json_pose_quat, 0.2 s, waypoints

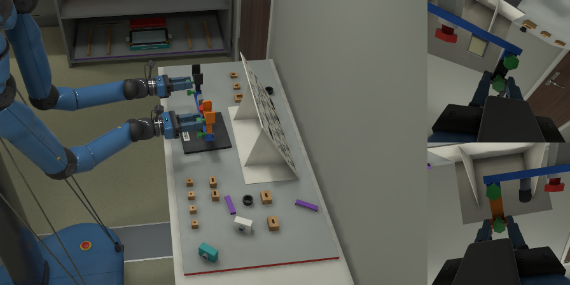R 583 116 187, 100 10 0, -10 99 -5, 34. L 571 356 171, 100 7 0, -7 97 -25, 34. Base. Camera 467 -1186 1348, 9 71 -70, 99 -13 0
{"right": {"position": [0.583, 0.116, 0.187], "rotation": [0.707, -0.052, 0.706, 0.016], "gripper": 0.034}, "left": {"position": [0.571, 0.356, 0.171], "rotation": [0.704, -0.113, 0.698, -0.064], "gripper": 0.034}, "base": [0.000, 0.000, 0.000]}

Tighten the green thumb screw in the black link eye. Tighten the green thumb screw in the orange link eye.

{"right": {"rotation": [0.707, -0.051, 0.705, 0.017], "gripper": 0.009}, "left": {"gripper": 0.009}}
